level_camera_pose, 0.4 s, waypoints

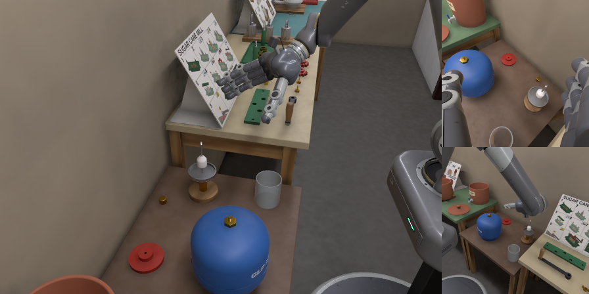R 67 475 864, -72 53 -45, -54 -2 84, 152, tips 0 -92 176, 30 90 178, 0 90 178, -30 90 178. Base. Camera 865, 0 59 81, 100 1 0
R517619466428553455446498584152t500500500i500500500m500500500r500500500 B500500500

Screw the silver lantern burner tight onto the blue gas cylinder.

B529502593
